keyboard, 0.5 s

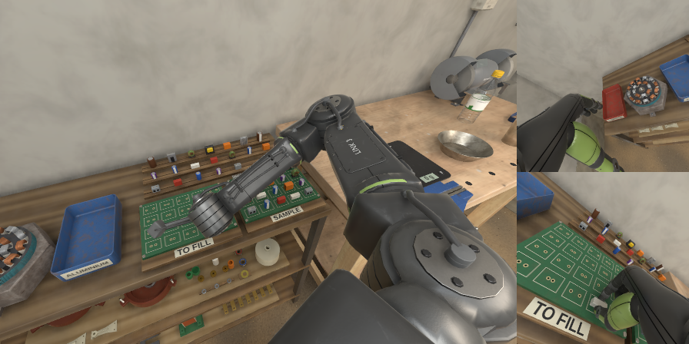R -138 528 355, -2 100 6, -33 -7 94, 0, tips 15 37 123, 16 57 125, 6 45 63, -11 43 56, -22 42 51. L -569 221 1, 0 100 0, 66 0 -75, 96, tips 15 12 123, 21 -106 124, 4 -106 125, -13 -107 122, -28 -104 102. Base. Head -42 43. Camera 551, 0 69 73, 100 0 0

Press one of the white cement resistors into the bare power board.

R> r7 w1 thumb -3 1 0 L> a1 w1
